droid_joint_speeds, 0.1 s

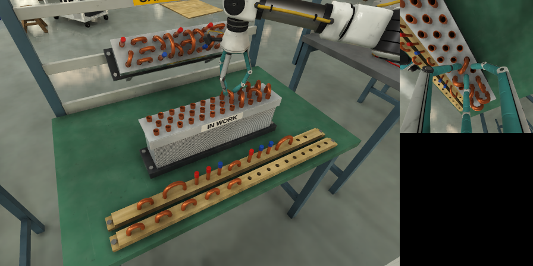R joints 62 43 -66 94 69 -95 106, 616 -266 183, 1 -1 -100, 50 -87 1, 26, tips 0 -20 200, 17 10 199, -16 9 199. Torso joints 442. Base. Camera 85 134 620, 62 -34 -70, -46 -89 2

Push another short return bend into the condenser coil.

[0.07, 0.02, 0.05, 0.05, 0.06, -0.10, 0.02, 0.85, 0.000, 0.000, 0.000, 0.000, 0.000, 0.000, 0.000, 0.000, 0.000, 0.000, 0.000, 0.000, 0.00]
